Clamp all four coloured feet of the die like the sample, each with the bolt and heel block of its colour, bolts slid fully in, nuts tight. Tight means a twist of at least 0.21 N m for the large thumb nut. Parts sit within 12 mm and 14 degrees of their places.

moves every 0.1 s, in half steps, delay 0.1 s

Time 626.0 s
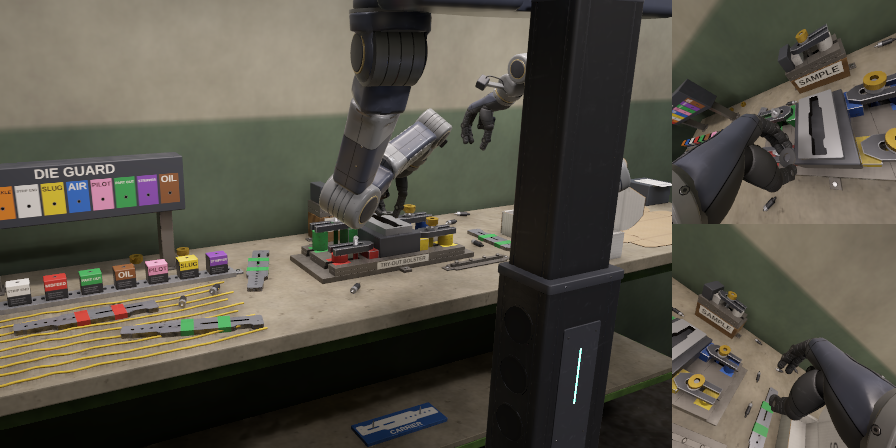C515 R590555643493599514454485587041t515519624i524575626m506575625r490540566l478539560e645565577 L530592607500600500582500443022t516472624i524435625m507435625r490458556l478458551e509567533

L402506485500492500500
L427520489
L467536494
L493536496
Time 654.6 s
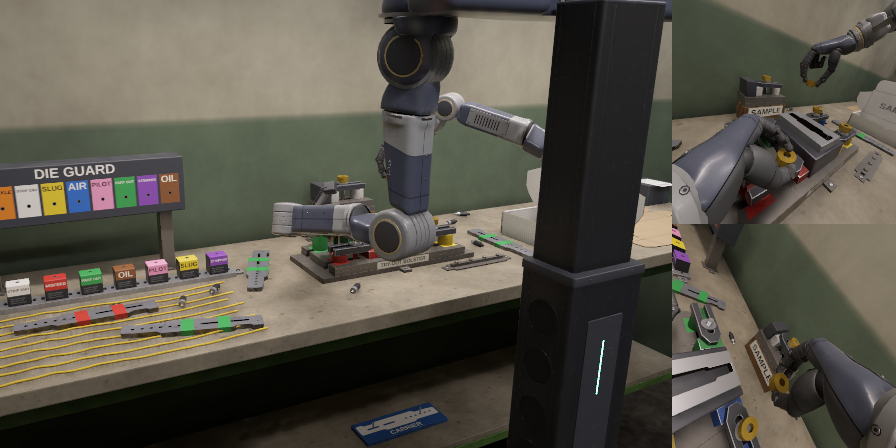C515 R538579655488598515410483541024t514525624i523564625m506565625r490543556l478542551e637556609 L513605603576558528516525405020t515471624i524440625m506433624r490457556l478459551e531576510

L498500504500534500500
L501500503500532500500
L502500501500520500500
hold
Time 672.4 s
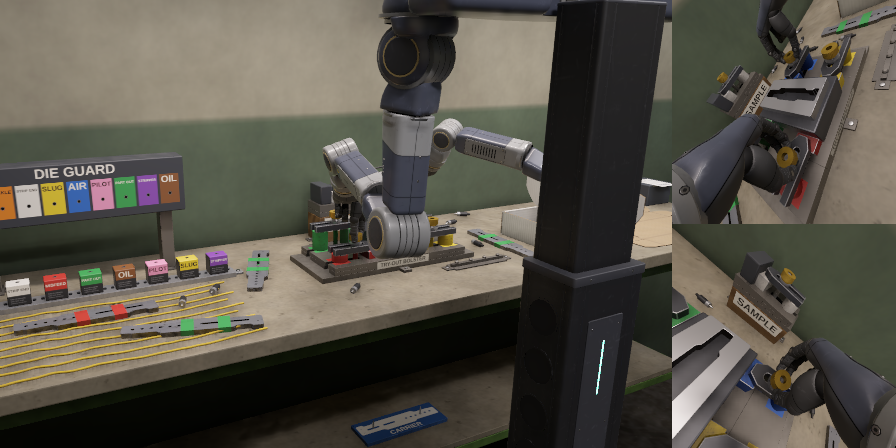C515 R551601653500600500454500589024t514528624i523567625m506566625r490541558l478541553e634567595 L514606604500600499473500404023t516473624i523434625m506435625r490459558l478460553e530577509

R498498499499606497500 L499498497501612498500
R500498500499606497500e414470534 L501498498501612498500t499480494r500499499l500499499e401460568
R501496498501606498500r500501499 L501498498500610500500
R501496498501606498500 L501498498500610500500
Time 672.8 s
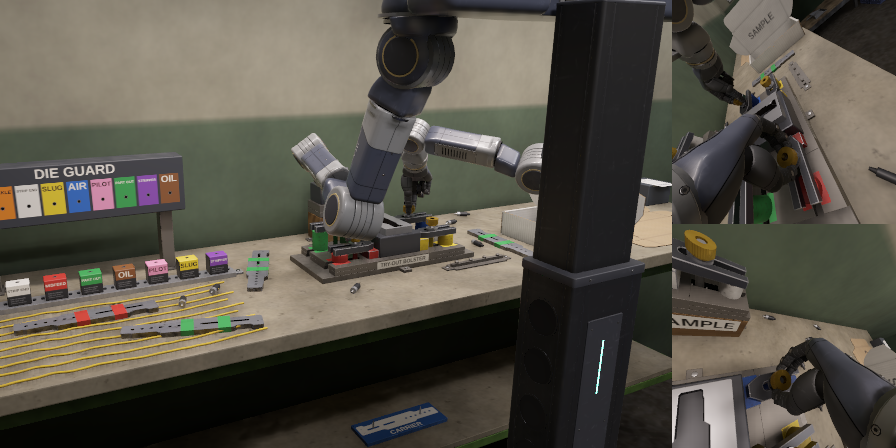C515 R551601653499600500530501595024t514528624i523567625m506566625r490542556l478542551e618564599 L513606604500600500411500455023t516473624i523434625m506435625r490458557l478458551e511571522

R501496498499604497500 L503498499500610500500r500499499
R501496498498604499500 L502498501500610500500
R502496496498598499500 L500498500500602500500
R501496494498562499500 L501498498500564500500
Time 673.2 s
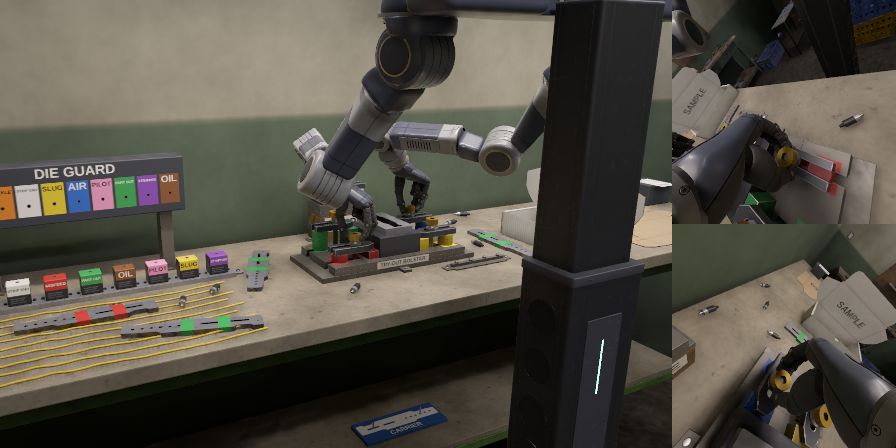C515 R550601654499600501588501548024t514528624i523566625m506566625r490542556l478542551e598555602 L513606604500600500406500534023t515473624i523434625m506435625r490458556l478458551e498559540

R501496494498524499500
Rt503518495i499492498m500491497r499501500
Rt503514496i499493498m500493497 L501496498499500502500
hold
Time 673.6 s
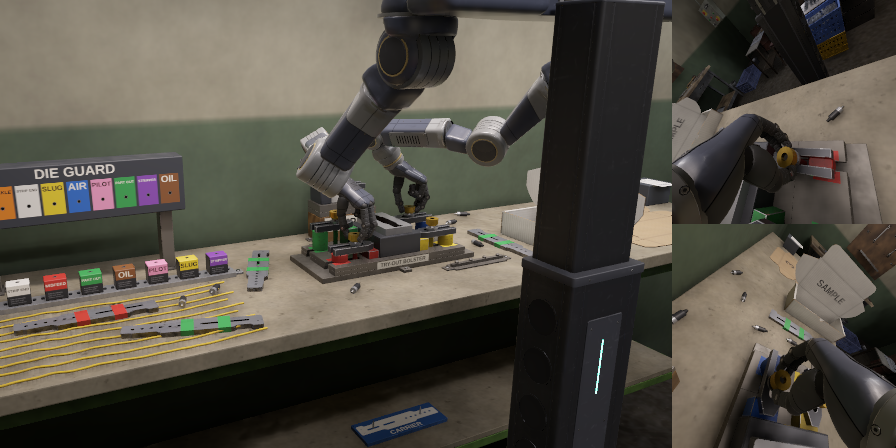C515 R550601653499600500595500530024t514528624i524567625m506566625r490543556l478542551e591549603 L513606604501600500414501550023t515473624i523434625m506435625r490457556l478458551e498555546

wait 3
R504496497
R504494497
hold
hold
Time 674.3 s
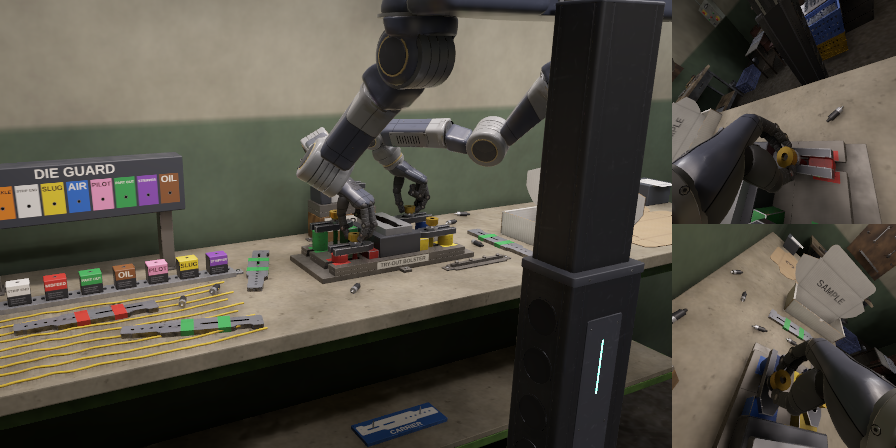C515 R551601653500600500595500530024t515527624i524567625m506566625r489543556l478542551e591549603 L513606604500600499414501551023t515473624i523434625m506435625r490457556l478458551e498555546

Rt501511497i499495498m500495498 L501498498t500486496i499508498m500508497
R503496499500498500500t500504499i500498499m500498499 Lt500495499i500503499m500503499
Rt500499500i500501500m500501500 Lt500501500i500499500m500499500
R504496497500494500500t500498500i500502500m500502500 L501498498502492501500t500502500i500498500m500498500
R504496497500458500500t500497500i500503500m500503500e537524503 L502498496502454501500t500503500i500497500m500497500
R504498497500420500500t500496500i500504500m500504500 L502500496500414500500t500504500i500496500m500497500
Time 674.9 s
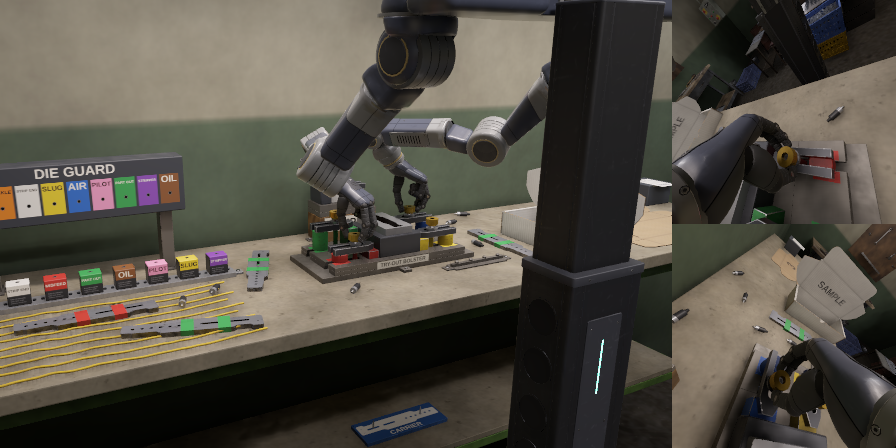C515 R551601653500600500594500533028t515525625i524568625m506568625r489543556l478542551e591549603 L513606604500600500413500549027t515474624i524432626m506433626r490457556l478458551e498555546

R503500495500400500500t500495500i500504500m500505500r500498503l501498502 L502500496500396500500t500504500i500496500m500495500r500500503l501502502
R503500495502396501500t500497500r500499503l500499503 L503498495500392500500t500503500i500497500r500501504l500501503e538554414
R502500496500396500500r500498507l501498506 L505498496500390500500r500502507l501502506
R502498496500396500500r500500504e590534480 L503498499500392500500r500500504l500501504
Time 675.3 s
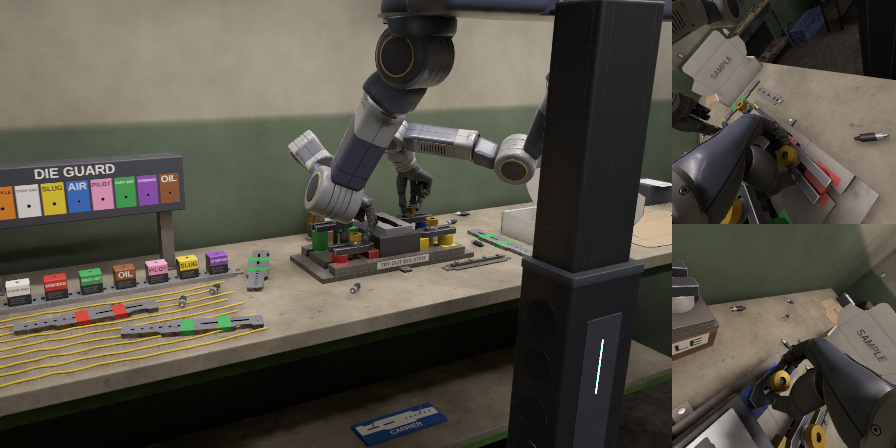C515 R551601653500600500553500585037t514521624i524573625m506573625r490542558l478540553e610560601 L513606604500600500402500479036t515478624i524427626m506428626r490458558l478460553e503566529

R503498499500396500500r500500504l500500503 L503500499500392500500r500500504l500500502
R503500499500396500500r500500502l500500502 L503500499500392500500l500500502
R503500499500396500500r500500502e567508484 L503498499499390502500
R503498499499398502500 L504498497499392502500r500500502
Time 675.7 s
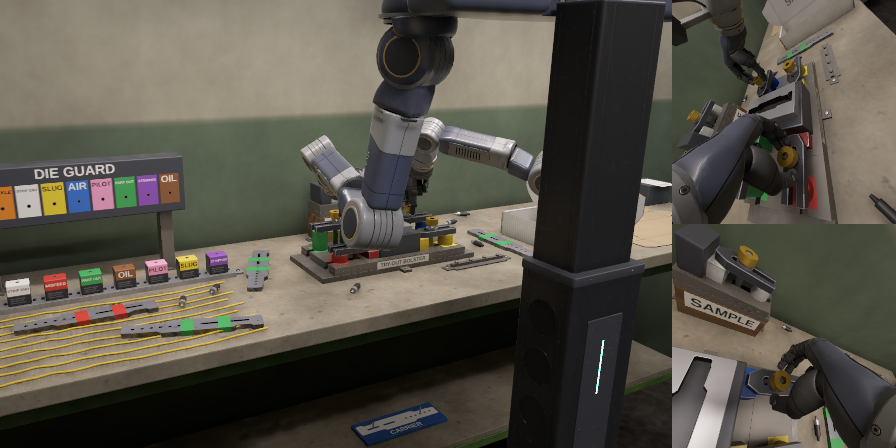C515 R551601653501600499478501597038t514520624i524573625m506573625r490541564l478540558e627567596 L513606604500600500448500414037t515479624i524427626m506427626r490459564l478460557e522575513

R502498501501404503500r500499501l501500501 L504500497500400500500r500501501l501500501
R502498501501410503500r500499501 L503500499500408500500r500501501
R502500501500414500500 L503500499499410502500l500500501
R502500501498414499500r500500501 L503502499499410502500
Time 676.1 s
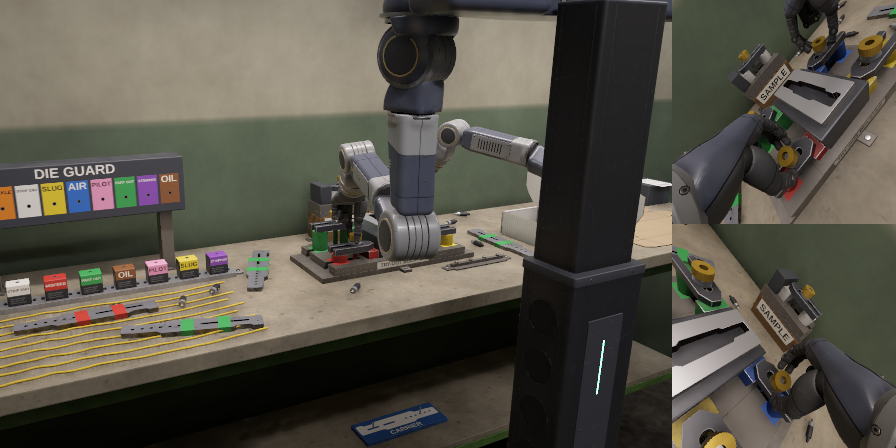C515 R551601653500600500419500558038t514520624i524573625m506573625r490540565l479539559e638565598 L513606604501600500522500402037t515479624i524427626m506427626r490460565l479461559e535576505

R502500501498412499500 L502502501500408500500
R502498501500410500500 L500500500500404500500
R500498500500406500500 L500498500499400502500
R500498500499400502500 L500498500499396502500
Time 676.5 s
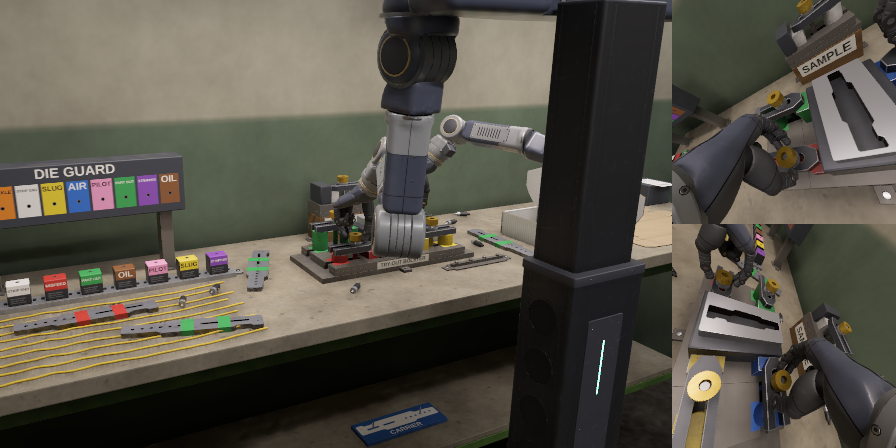C515 R552601653501600500400501497038t514520624i524573625m506573625r490540566l479539560e637556610 L514606604501600500579499439037t515479624i524427626m506427626r490460566l478461559e529576511

R498496499499404502500 L498496499500398500500
R496494498499440502500e445452536 L501496498500434500500
R499494497500478500500
hold
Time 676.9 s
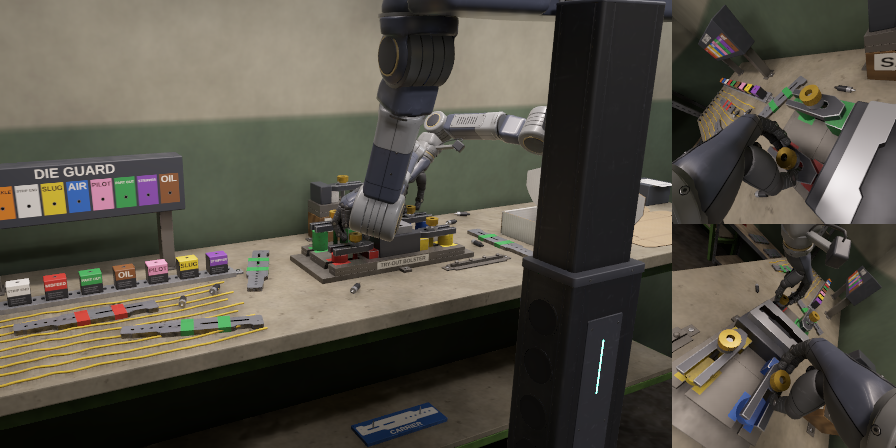C515 R551601654500600500421500439038t514520624i524573625m506573625r490540566l479539560e625544620 L514606605500600501600500500037t515479624i524427626m506427626r490460566l478461559e522573529

hold
hold
hold
R498502499 L497500501
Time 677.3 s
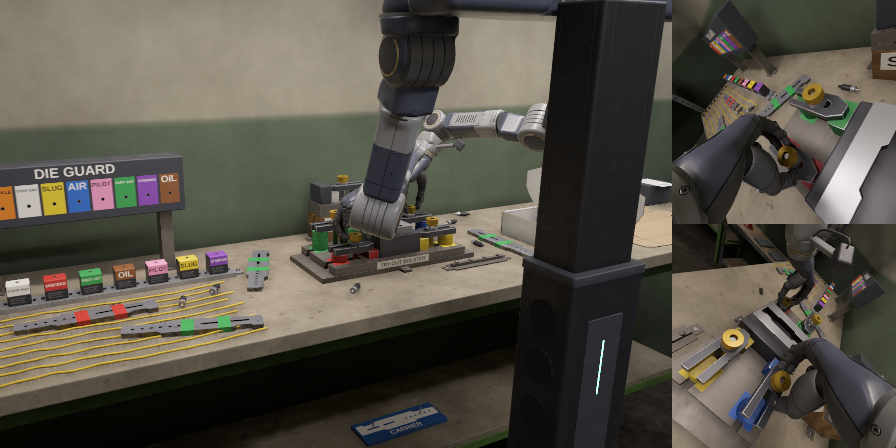C515 R552600653500600500422500437038t514520624i524573625m506573625r490540566l479539560e625543621 L514606604500600500600500501037t515479624i524427626m506427626r490460566l478461559e522572530

R498502499 L497502501
R499502497
hold
hold
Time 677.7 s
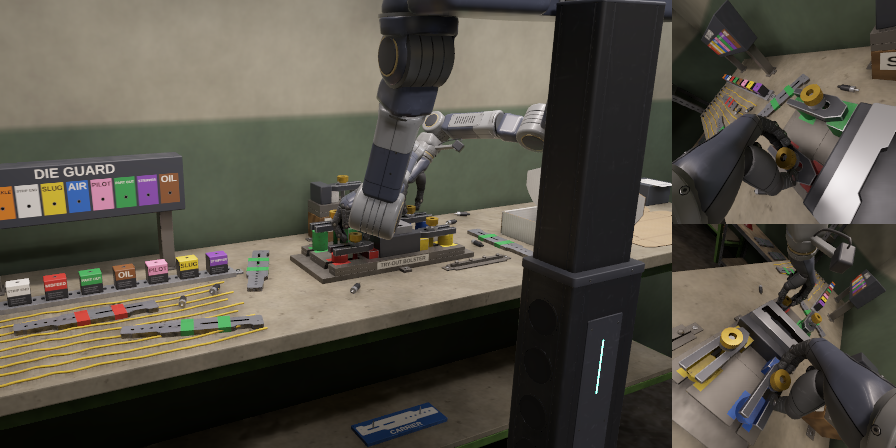C515 R551601654500600500422500437038t514520624i524573625m506573625r490540566l479539560e624543621 L514606604500600500600500501037t515479624i524427626m506427626r490460566l478461559e522572530

hold
Rt501505500i500496500m500495500 L502498496500498500500t500496501i500506500m501505500
R500496496 L501496494
R500496496500498500500t500505500i500496500m500495500 Lt500495500i500506500m500506500
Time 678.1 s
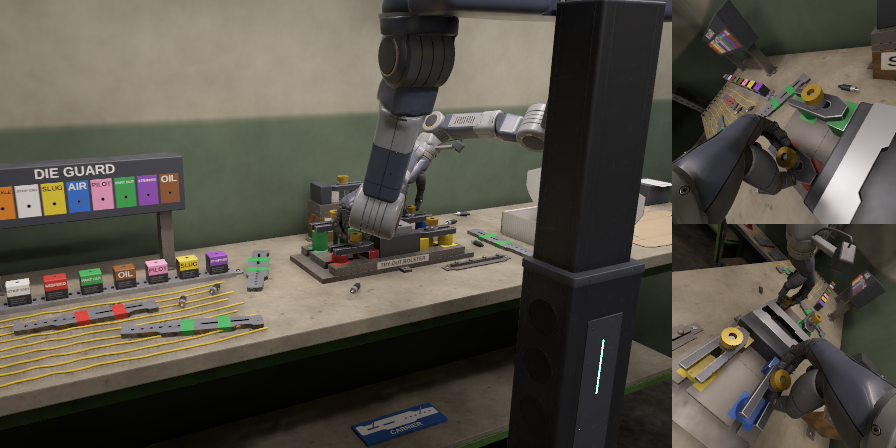C515 R551601654500600500422500437033t515523624i524571625m506571625r490540566l479539560e624543621 L514606604500600500600500502032t515477625i524430626m506430626r490460566l478461559e522572530

R502496496t500504500i500496500m500495500 Lt500494500i500506500m500506500
Rt500504500i500496500m500495500 L502498496t500494500i500506500m500506500
R501498498500508500500t500499500i500496500m500500499 L502498496500508500500t500496499i499503499m500502499
R502500496500544500500t500505499i500499500m500498499 L501500498500546500500t501487496i499505498m499506497r500500498l501500498
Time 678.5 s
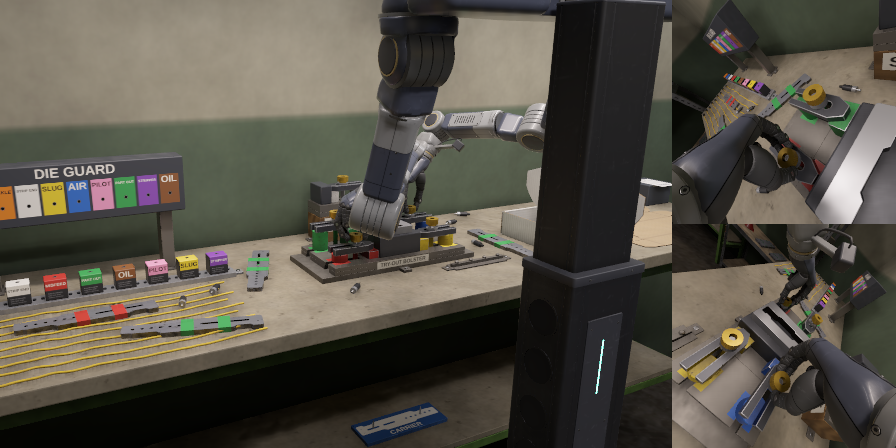C515 R551601653500600500423500437026t515526625i524567625m506567626r490540566l479539560e624543621 L514606604500600500600500502025t515474625i524435626m507434626r490460566l478461559e522572530

R505500496500582500500t501514497i499496499m500494498r500500497l500500498 L502502496500586500500t501480493i498509496m499509495r500500497
R503498495502598501500t502522494i499493498m499490497 L503498495500602500500t501478493i499510497m500510496l501500497
R501498494502598501500i499491497m499490496r500500497l501500497e553548447 L501498494500602500500r500500497
R498498495500592500500t504519494i498490497m500489496r500500497 L500498496501598498500t500480494r500500497l500500498
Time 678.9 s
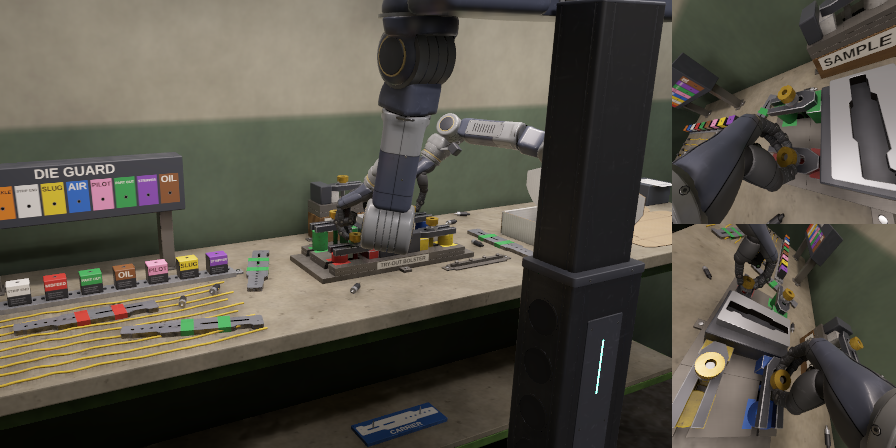C515 R552601653501600500400501491023t514529624i524567625m506566625r490540564l479539558e636553613 L514606604500600499583499444022t516472624i524435625m506434625r491460563l479461557e526576515

R497496496500588500500i498490497l501501498 L499498497503594499500i498511497l500500498
R496496498500588500500m500490496r500500497l500500498 L498498499503592499500m499511496r500500497l500500498
R499496497502588501500l500500498 L499498497503592499500
R499496497503588499500r500501497l500500498 L499498497501592498500i498510497r500499497l500499498
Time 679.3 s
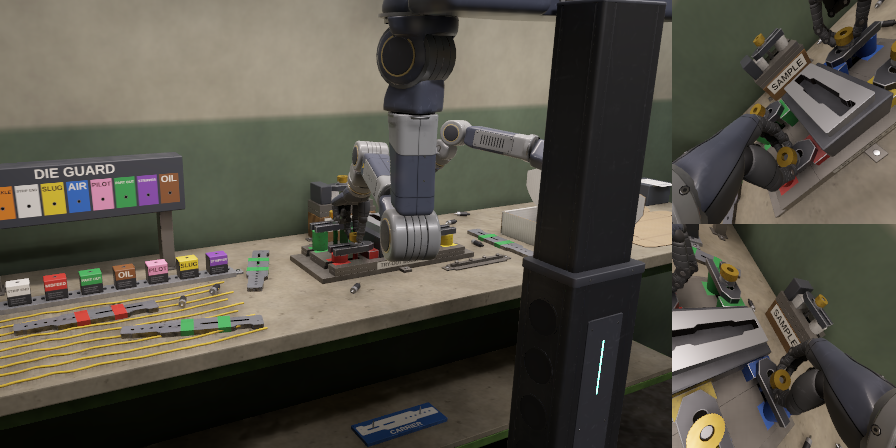C515 R551601653500600499416500555022t514529624i524567625m506565625r490540560l479540555e640562602 L514606604500600499527499404022t516472624i524435625m506434625r491460559l479460554e535576505

R497498496501594498500 L497498496500598500500
R496498498501600498500r500501497l500501498 L496498498502606501500e422492545
R499498497501604498500 L498498499501610498500r499499499l500499498
R500498500501606498500e424482528 L497498496500610500500
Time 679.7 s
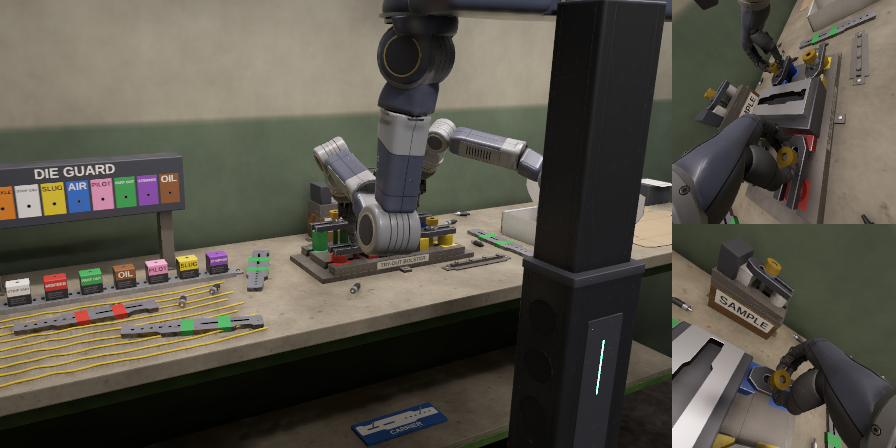C515 R551601653500600499463501593022t514529624i524567625m506565625r490541558l478540553e631567596 L514606604500600500463500407022t516472624i524435625m505434625r491459557l479459552e526576511

R500498500501606498500r500501499l500501499 L499498497500612500500
R500496500501604498500 L501498498500612500500t499480494r500499499
R501496498501604498500 L500498500498610499500
R501496498499604497500 L500498500498610499500
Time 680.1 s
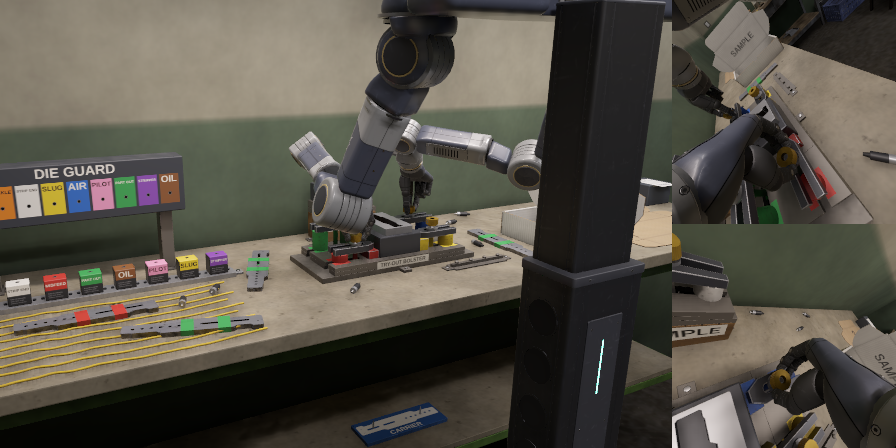C515 R551601653499600500548501588023t514529624i523567625m506565625r490542556l478542551e614562600 L513606604500600500404500474022t516472624i524435625m505434625r490458556l478459551e506569525

R501496498499606497500e398436521 L503498499500610500500
R501496498501598498500 L503498499500600500500
R502496496500560500500 L503496499500562500500
R502496496500522500500 L503496499500522500500
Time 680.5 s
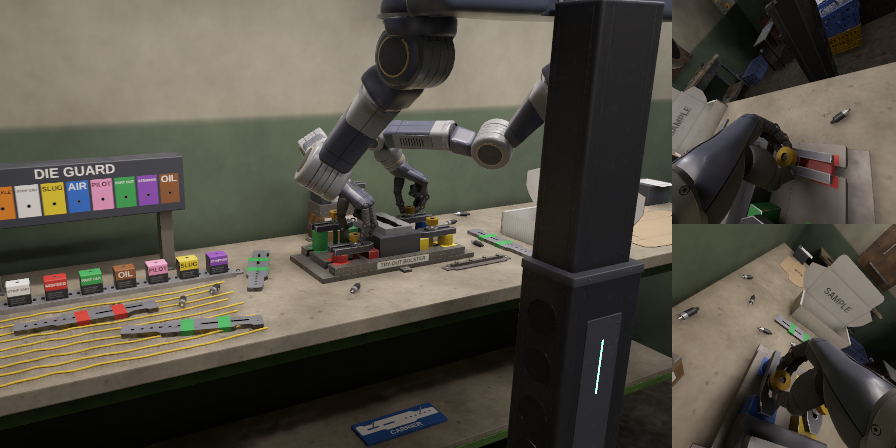C515 R550601653500600500594500534022t514529624i523567625m506565625r490542556l478542551e594551604 L513606604500600499412500547022t516472624i524435625m505434625r490458556l478459551e497556544

R502496496500504500500
hold
R502496496
Lt499480494r500499500
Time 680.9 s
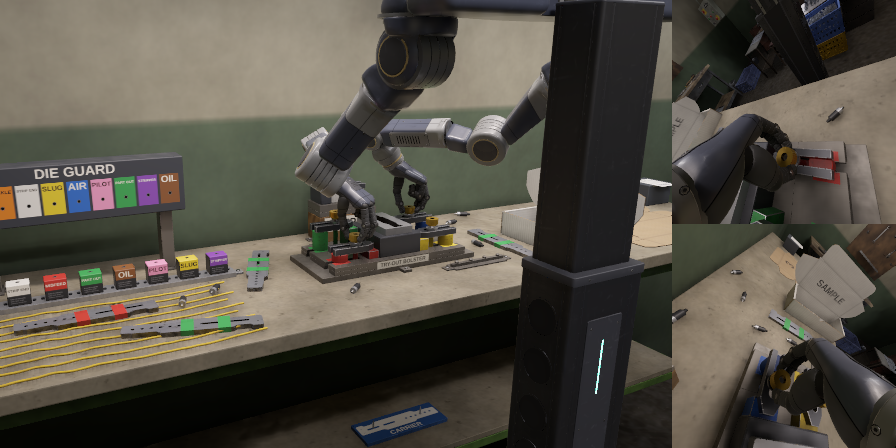C515 R550601653500600500595500530022t515529624i523567625m506565625r490542556l478542551e591549604 L513606604500600499414500550022t515472624i524435625m505434625r490458556l478459551e497554546

L502496496
L505494496
hold
hold
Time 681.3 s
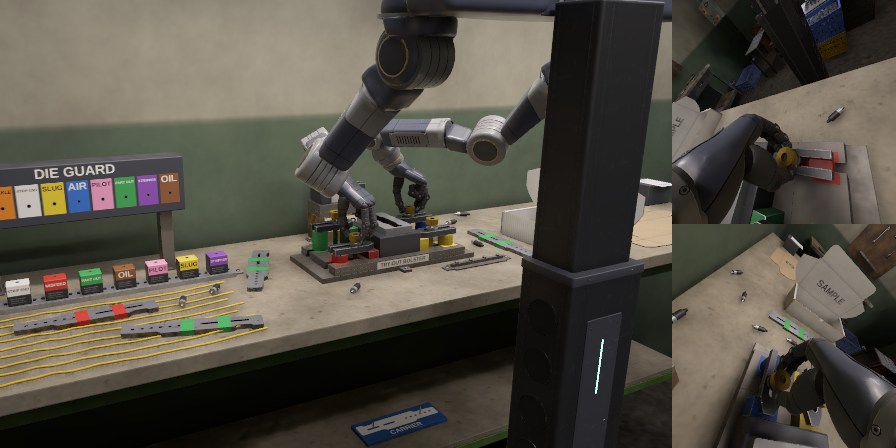C515 R550601653500600500595500530022t515529624i523567625m506565625r490542556l478542551e591549604 L514606604500600499413500550022t515472624i524435625m505434625r490457556l478459551e497555546

Rt503516495i499492498m500492497r500501500 Lt499483495i499508498m500509497
Rt501507498i500496499m500496499 Lt499493498i500503499m500504499
Rt500499500i500501500m500501500r500499500 Lt500501500i500499500m500499500
R503496499500492500500t500498500i500502500m500502500r500499500 L504496497500494500500t500502500i500498500m500498500
R503496499500456500500t500497500i500503500m500503500 L503496499500456500500t500502500i500497500m500497500
R504500497500418500500t500496500i500504500m500504500 L501498498502414501500t500503500i500496500m500496500
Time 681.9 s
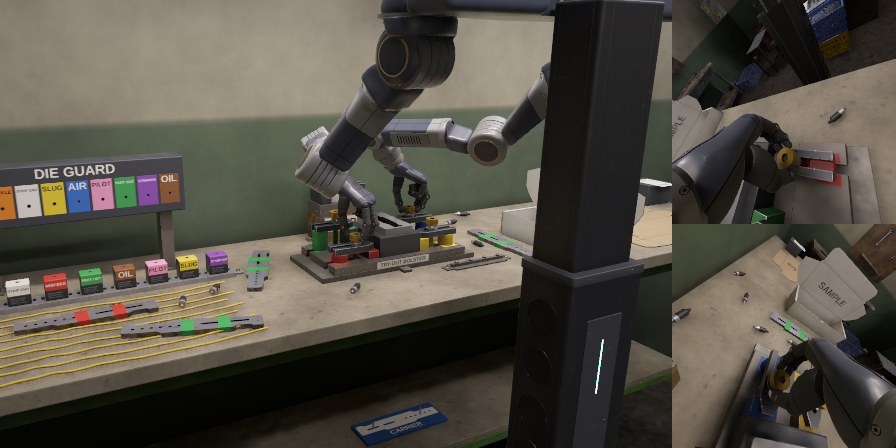C515 R550601654500600500593500537027t515526624i524569625m506568625r490542556l478542551e592549604 L514606604500600499411500545027t515475625i524434625m505432626r490457556l478459551e497555545

R503500495500400500500t500494500i500505500m500506500r500500503l500499501 L500500496502394501500t500506500i500494500m500495500r500502503l500500502
R503498495500398500500i500503500r500499504l501497503e594546489 L503500495500392500500t500504500r500503504l500501503e539556412
R504500497500396500500i500501500m500502500r500497504l501498505 L504498497500392500500m501498499r500502506l501502506
R503500499500396500500r500499506 L503498499500392500500l500501504
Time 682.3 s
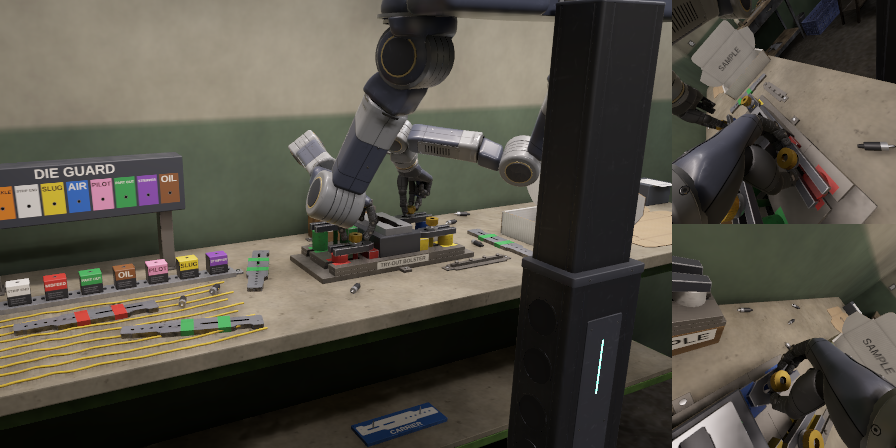C515 R551601653500600500544500590038t515521624i524574625m506574625r490541560l478539553e609560602 L514606603500600500405500470037t515479624i524427625m505427626r490460559l478459553e503566528

R503500499500396500500l500500502e586526475 L503500499500390500500
R504498497500396500500l500500502 L503500499500390500500r500500502l500500502
R504498497499396502500r500500502 L504498497500392500500r500500502
R501498498499398502500l500500502e558496501 L502500496499394502500r500500502
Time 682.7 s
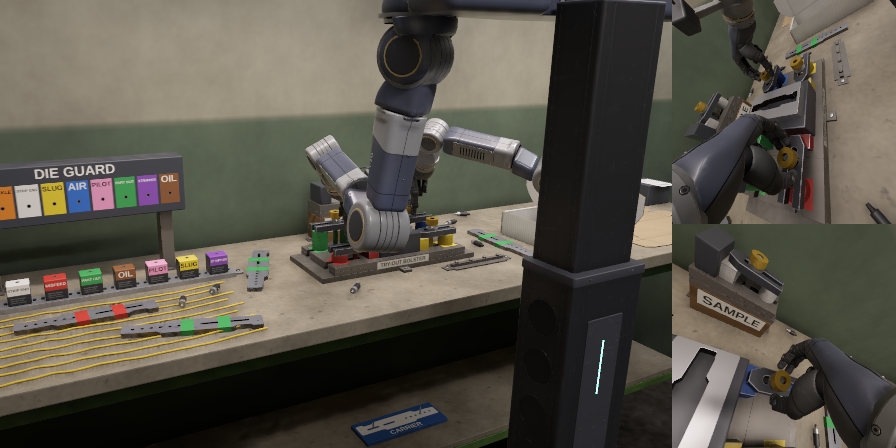C515 R551601653501600500468501595038t515520624i524574625m506573625r490540565l478539557e628566597 L514606603501600500458500409038t514480624i524427625m506426625r490460563l478460557e522575513

R502498501502404501500 L503500499499400502500r500500502l500500501
R503500504500410500500l501500502 L504500500499406502500
R501500503499414502500 L503500499499408502500l501500501
R502500501499414502500 L503500499500410500500
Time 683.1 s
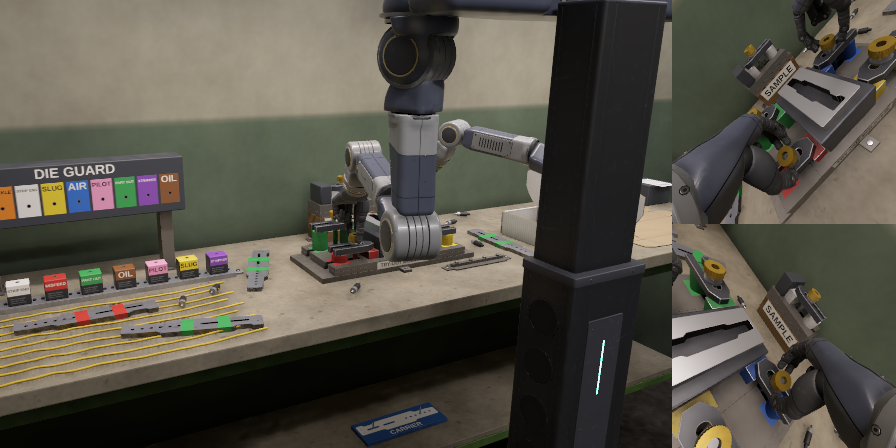C515 R551601653501600500414500551038t515520624i524574625m506573625r490540566l479539559e638564599 L514605603500600500530499405038t514480624i524427625m506426625r490460566l478460559e535576505

R503500499498412499500 L502500501500408500500
R500498500498410499500 L500500500499404502500
R499496502500406500500 L498498499499400502500
R500498500500402500500 L498498499500396500500
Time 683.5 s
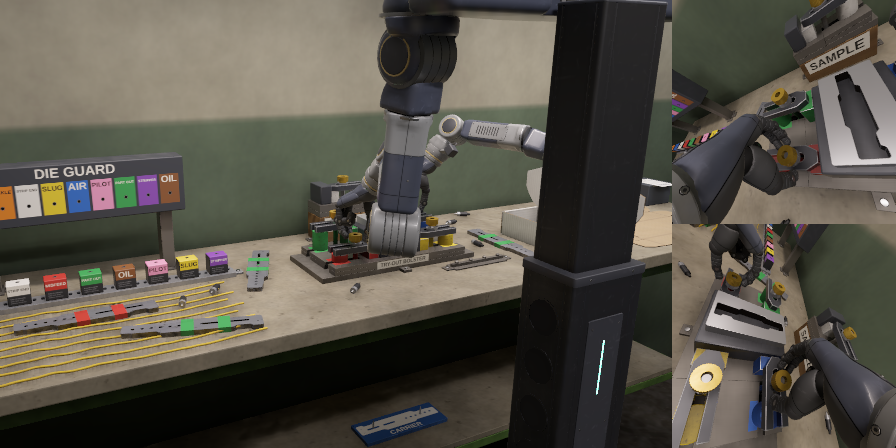C515 R552601653501600500401501488038t515520624i524574625m506573625r491540566l479539560e638555611 L514606603500600500585500447038t514480624i524427625m506426625r490460566l479460559e528576511

R498496499499404502500 L500498500500400500500
R497496496499438502500 L501498498499436502500
hold
L501498494500496500500
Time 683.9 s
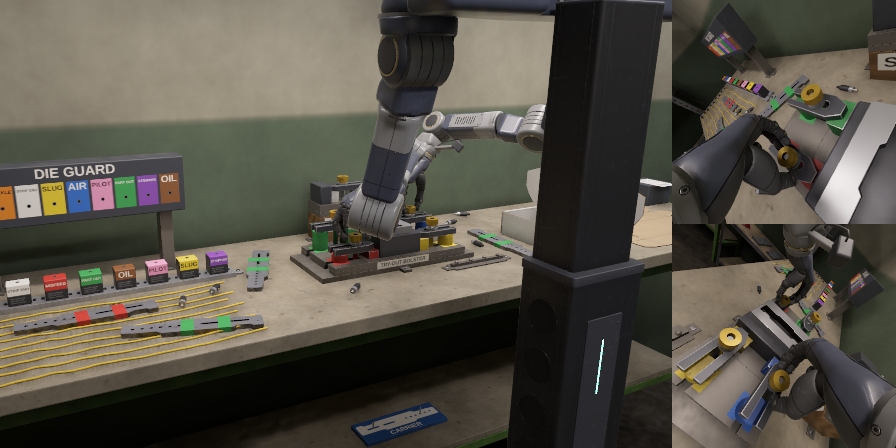C515 R551601654500600500422500438038t515520624i524574625m506573625r491540566l479539560e624544620 L514606604499600500600501501038t515480624i524427625m506426625r490460566l479460559e522572529

R503496495
hold
R500500500500500500500 L500500500
hold
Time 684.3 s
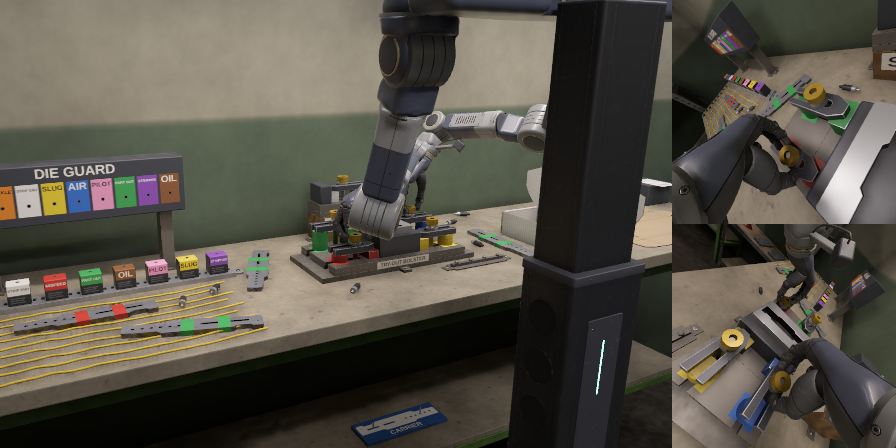C515 R551601653500600500422500438038t515520624i524574625m506573625r491540566l479539560e624544620 L514605603499600501600501502038t515480624i524427625m506426625r490460566l479460559e522572530

L498502499
L498502499
hold
hold
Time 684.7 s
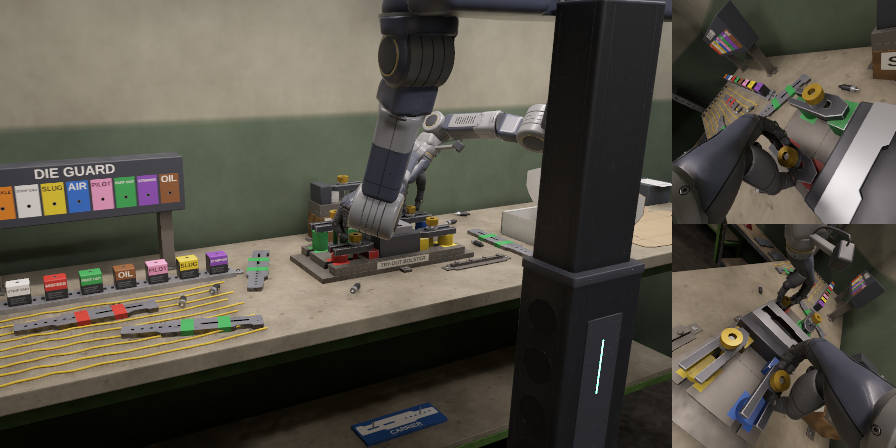C515 R551601654500600500422500438038t515520624i524574625m506573625r491540566l479539560e624544620 L514606604499600500600501502038t515480624i524427625m506426625r490460566l479460559e522572530

hold
Rt500504500i500496500m500496500 L498500499t500495500i500504500m500504500
R501498498500498500500t500505500i500495500m500495500 Li500505500
Ri500495500m500495500 L499500497500498500500t500495500i500505500m500504500
Rt500504500i500495500m500495500 Lt500495500i500505500m500504500
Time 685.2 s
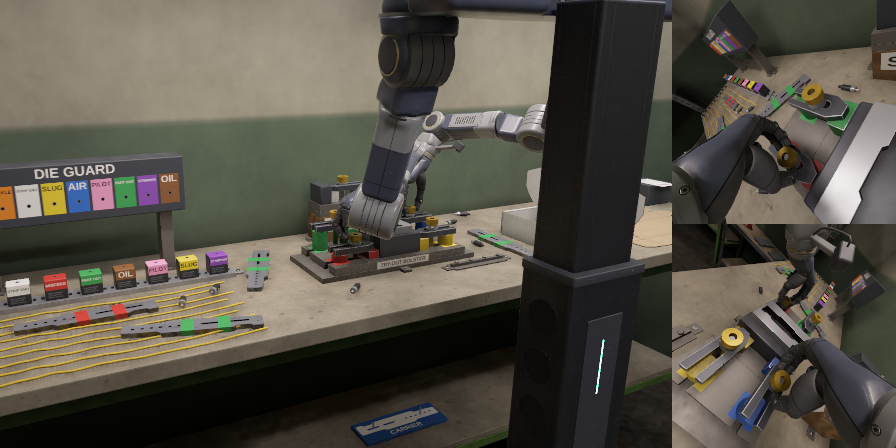C515 R551601654500600500422500438034t515522624i524571625m506571625r491540566l479539560e624544621 L514606604499600500600501501033t515477624i524429625m506428625r490460566l479460559e522572530

Rt500504500i500495500m500495500 Li500505500m500504500
R500498496500508500500t500501500i500495500m500499500e508498502 L501498498500508500500t500501500i500501500m500504500e492500498
R502500496501544498500t501505499i499498499m500498499l500500499 L499500497498546499500t500498499i499502499m499500500
R502500496501582498500t502513496i499496498m500494497r500501498l500500498 L500502496499588497500t501489498i499505499m500503499r500500499
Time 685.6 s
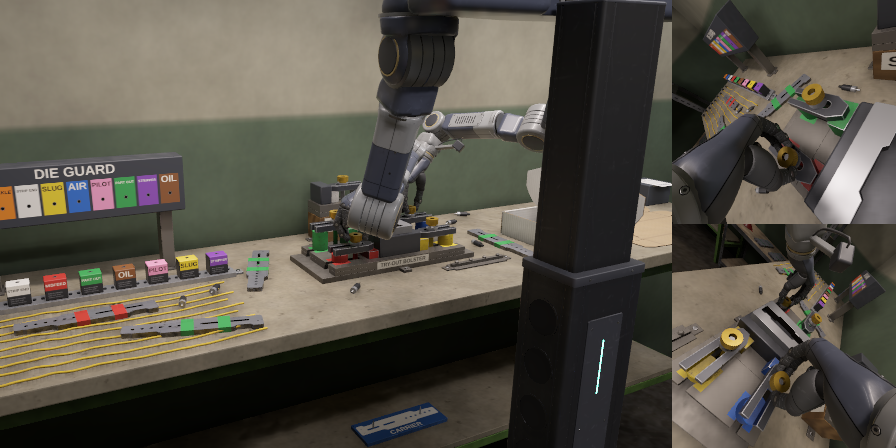C515 R551601653500600500421500439026t515525625i524566626m506567626r491540566l479539560e625543621 L514606604499600500600501500026t515475625i524433626m506433625r490460566l479460559e521572530

R503498495502598501500t502521494i498492497m499490496r500500497l500500497 L503500495501602498500t502481495i499508498m500505498r500500497l500500497
R503498495502598501500t502520494i499491498m499489496 L503498495502602501500t502477493i499512497m500509497
R499498497499592502500t502520494i499490498r500500497l501500497 L502498496502598501500i498513496m500509496r500500497
R496496498499588502500m500488496r500500497e516534457 L499498497503594499500i498514496m500510496r500500497l500500498
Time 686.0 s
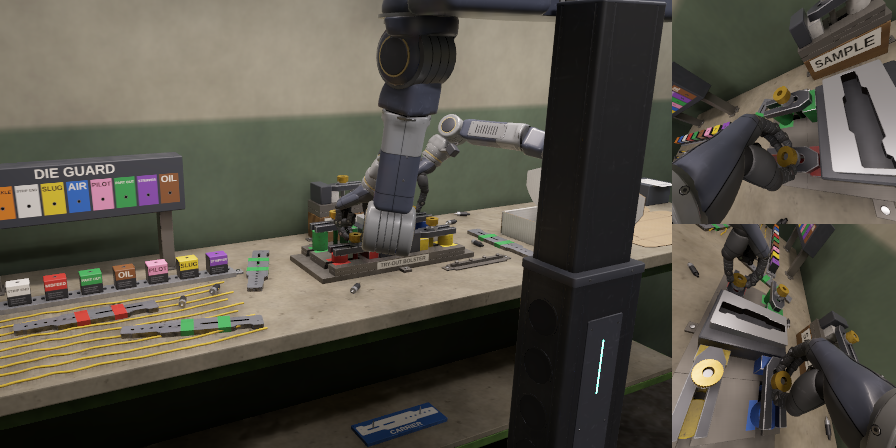C515 R552601653501600500400501500023t514528624i524566625m506567625r491540563l479539557e639555610 L514606604500600499577499436023t515472624i524433626m506433625r490460563l479460557e528576511

R499496497500588500500l501501498 L498498499503592499500l501499498
R499498497500588500500m500489496r499500497l500500498 L498498499502592501500t501479493r500500497l501499498
R499498497501588498500 L499498497500592500500
R499498497501594498500r500501497l500500498 L499498497500598500500r500499497l500500498
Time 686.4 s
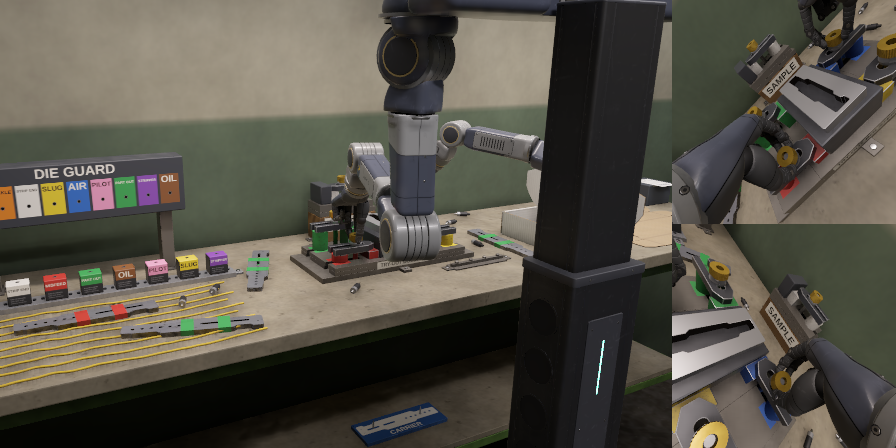C515 R551601653500600499421500561023t514527624i524565625m506566625r491540560l479540554e640563600 L514606604500600500518500402023t515472624i525434626m506434625r490460560l479460554e535577505

R499498497501600498500 L499498497501606498500
R499498497499604497500e433494515 L499498497501610498500l500500498e401482550
R499498497499606497500i498491497r499501499l500501499 L499498497501612498500r499499498
R501498498501606498500 L499498497501610498500
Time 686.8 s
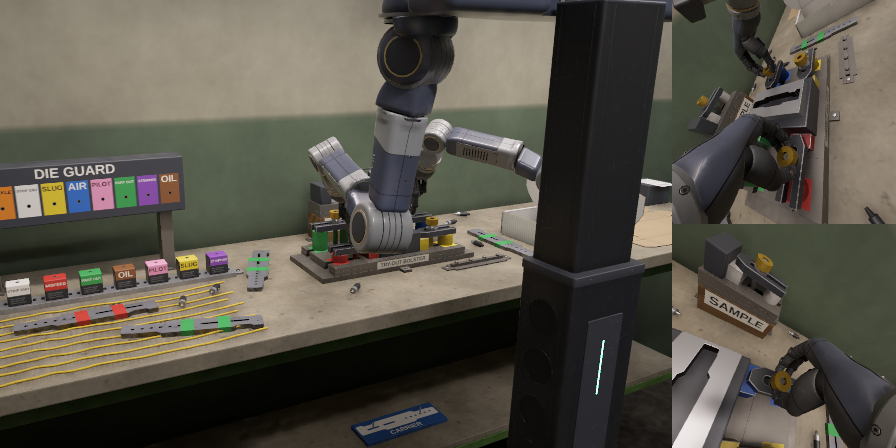C515 R551601653499600499481500598023t514528624i525565625m506566625r491541557l479540552e628566597 L514607604500600500445500416023t515472624i525434626m506434625r491459558l479459552e520575514

R502498496501606498500 L501498498500610500500r499499499l500499499
R502498496498604499500t503520494r500501499l500501499e400456527 L503498499500610500500
R501498498498604499500 L503496499500610500500
R501496498498604499500 L503496499500610500500
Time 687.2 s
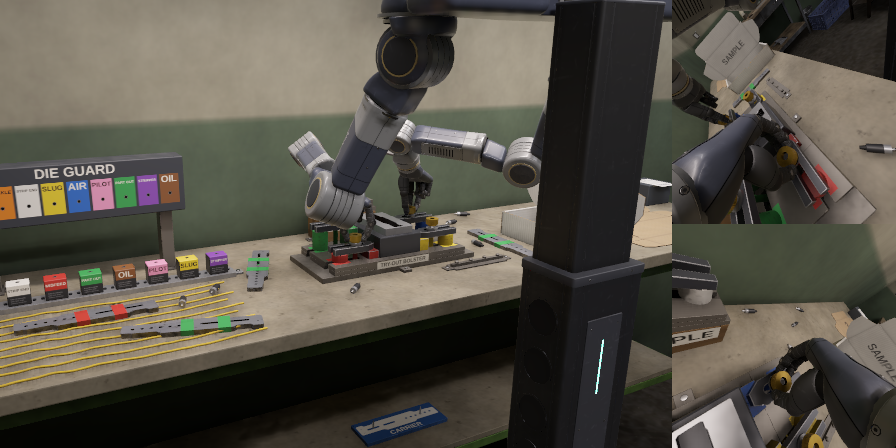C515 R551602653499600500548500588023t514527624i524565625m506566625r490541557l478541552e609560602 L513607604500600500404500474023t515472624i525434626m506434625r490458556l478459551e501565530

R500496496500598500500 L503496499501602498500
R500496496500562500500 L503496499501562498500
R503496495 L501496498500522500500
L502496496
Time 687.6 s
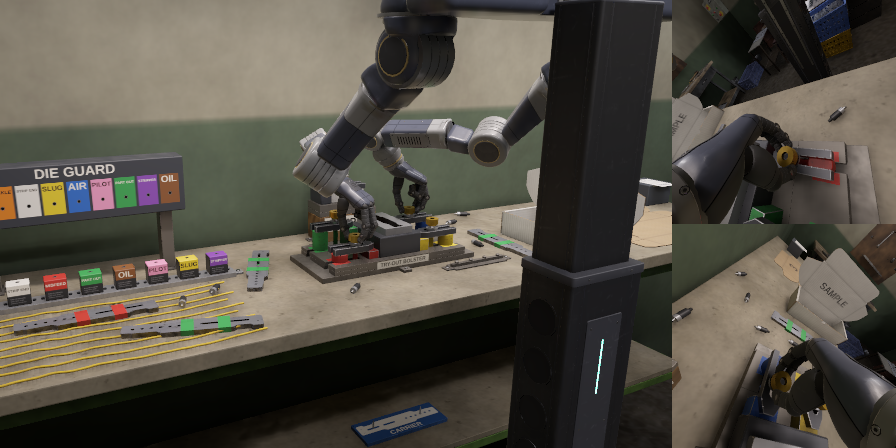C515 R550602653500600500595500531023t514528624i524565625m506566625r490542556l478541551e591549604 L513607604501600500413501549023t515472624i525434626m506434625r490458556l478458551e496554545

hold
hold
hold
L502496496
R504494497 L503494495
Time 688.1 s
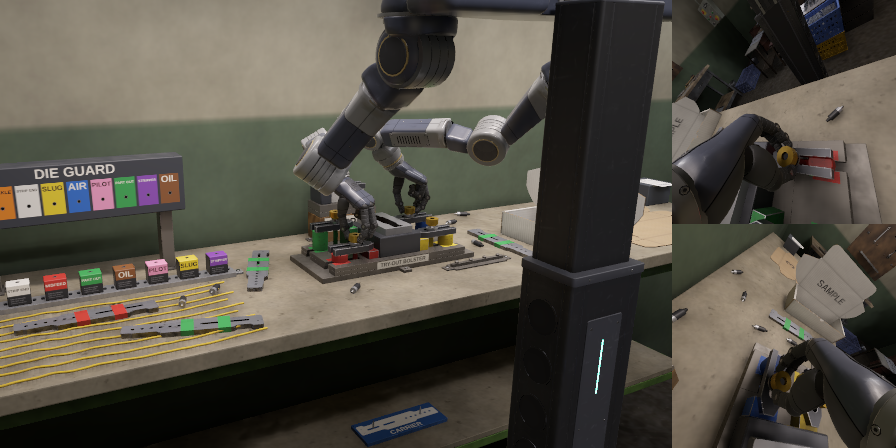C515 R551601653500600500595500531023t515528624i524565625m506566625r490542556l478541551e591549604 L513607604500600500414500551023t515472624i525434626m506434625r490458556l478458551e496554546

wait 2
Rt502517495i498492498m500490496r500501500 Lt501482495i498511497m500508498r500499500
Rt501507498i499497499m500496498 Lt501492498i499505499m500503499
Rt500499500i500501500m500501500r500499500 Lt500501500i500499500m500499500r500501500
R502494496500494500500t500498500i500502500m500502500r500499500 L502494496500492500500t500502500i500498500m500498500r500501500
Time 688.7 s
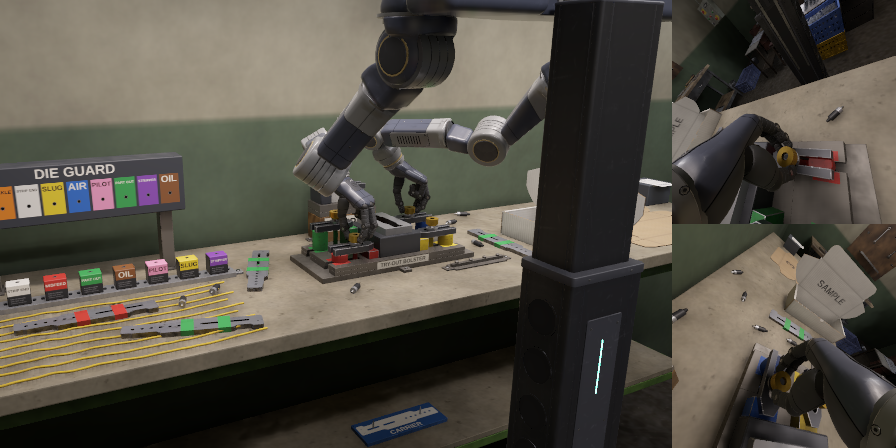C515 R551601653500600500595500531023t515527624i524565625m506566625r490542556l478541551e592549604 L513606604500600500414500550023t515472624i525434626m507434625r490458556l478458551e496554546

R504494497500458500500t500497500i500503500m500503500 L502496496500456500500t500502500i500497500m500497500
R504498497500418500500t500497500i500504500m500504500e573548498 L502500496500414500500t500503500i500496500m500496500
R503500495500400500500t500496500i500505500m500505500r500500503l500500502 L503500495500394500500t500506500i500495500m500495500r500500503l500500502
R503500495500396500500i500504500m500503500r500499503l500499503 L502498496500392500500t501504500i499496500m500497500r500501503l500501503
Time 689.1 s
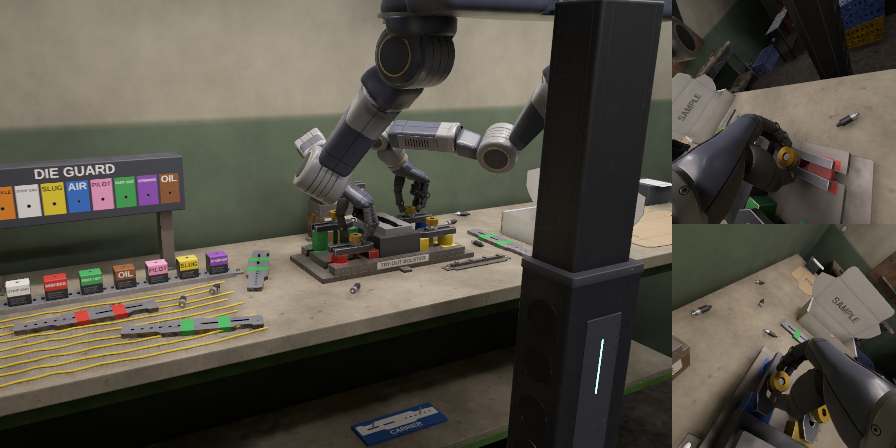C515 R551601653500600500581500558031t515524624i524569625m506570626r490542556l478541551e600554604 L513606604500600500402500520030t514476625i525430626m507430625r490458556l478458551e497559538

R504500497500396500500r500499507l501498506 L504498497500392500500r500501507l501502506e556552414
R504500497500396500500l500499504 L503500499499390502500l500501504
R503498499500396500500l500500503e588524479 L503500499499390502500l500500502
R503498499499396502500r500500502l500500502 L503500499500392500500r500500502l500500502
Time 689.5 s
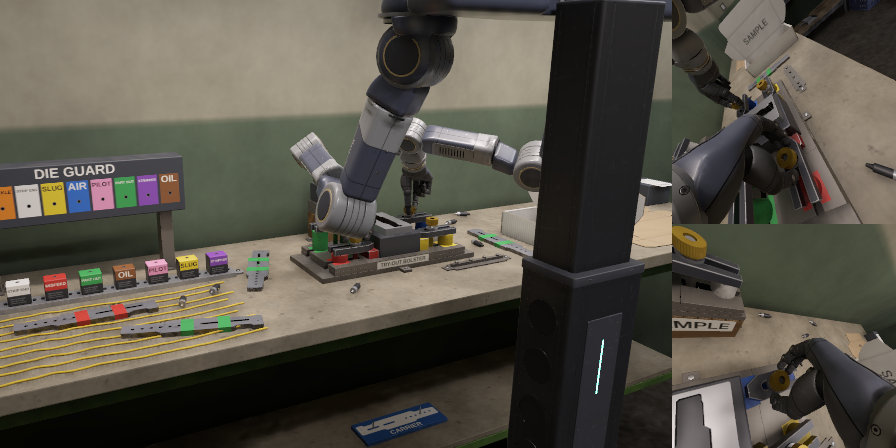C515 R551601653500600499517501599037t515521624i524573625m506573626r490540563l478540556e620564599 L514606603500600500419500442037t515479624i524426626m507427625r490460563l479460556e510571519

R503498499499396502500r500500502 L504498497500392500500r500500502
R503500499502398501500r500500502e560494502 L504498497499392502500r500500502
R503500499502404501500l501500501 L503500499499400502500l500500501
R502498501499410502500 L503500499501406503500
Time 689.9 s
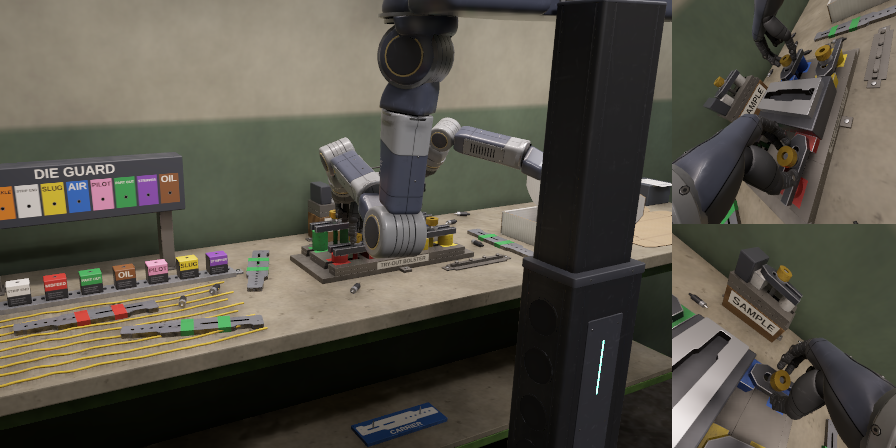C515 R551601653501600500443501582037t515521624i524573625m506573626r490540565l478540558e635565597 L514606603501600500487500401038t515479625i524426626m507427625r490460565l478460558e531576508

R501500503497414501500 L503500499499410502500
R501500503500416500500l500499501 L503502499500412500500
R502500501500416500500 L502502501500412500500l501501501
R501498498498412499500 L501500498499408502500
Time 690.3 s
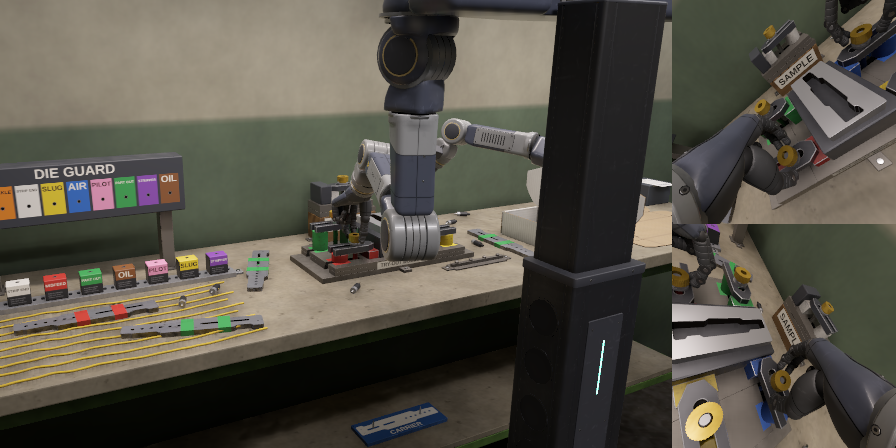C515 R552601653501600500405500530037t515521624i524573625m506573626r490540566l479539559e641559605 L514606603501600500553500415038t515479625i524426626m507427625r490460566l478460559e534576505

R500496500498408499500 L498498499499402502500
R499496502499402502500 L497498501500396500500
R498498499499402502500 L500498500500396500500
R497496496499434502500 L501496498499432502500
